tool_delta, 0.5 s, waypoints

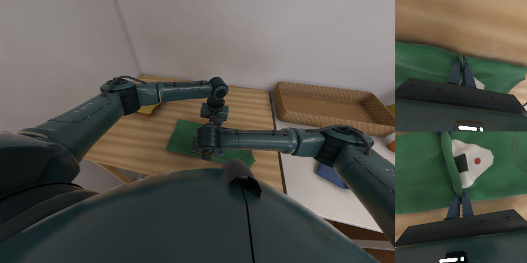R 44 482 260, 8 94 32, 98 -1 -22, 7. L 71 484 399, 0 100 -1, 98 -1 -21, 8. Base. Head 14 53. Camera 1275, 0 79 61, 100 0 0

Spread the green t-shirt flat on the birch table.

R509502475500500499499 L500502474500500500499 B500500500
